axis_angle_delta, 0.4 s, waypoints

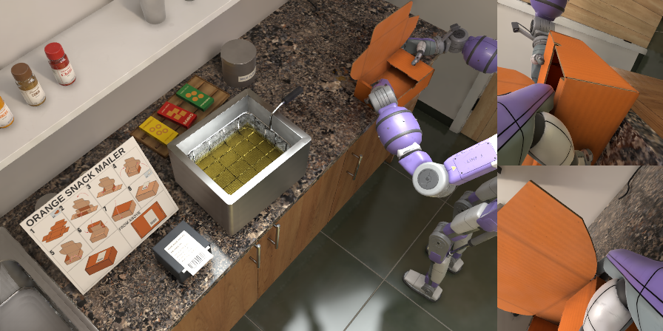R 515 -80 988, -2 100 -5, 99 1 -16, 83, tips 18 -3 125, 21 94 126, 4 94 125, -13 95 122. L 504 116 945, 59 -7 -80, 9 100 -3, 13, tips 16 -35 123, 21 -63 124, 4 -62 125, -13 -62 122. Base. Camera 25 1225 2234, 38 -40 -83, -73 -68 -1

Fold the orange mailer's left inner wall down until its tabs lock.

right position: -0.2 0.1 -1.0; rotation: 0.11 -0.99 -0.01 1.5; gripper: 6.7; thumb: -2.2 0.5 -0.3; index: 0.0 0.0 0.0; middle: 0.0 0.0 0.0; ring: 0.0 0.0 0.0
left position: 0.0 -0.3 0.1; rotation: -0.71 -0.71 0.02 0.5; gripper: 0.0; thumb: 0.2 -2.0 -0.7; index: 0.0 0.6 -0.1; middle: 0.1 0.8 -0.2; ring: 0.0 0.4 0.0
base: 0.0 0.0 0.0
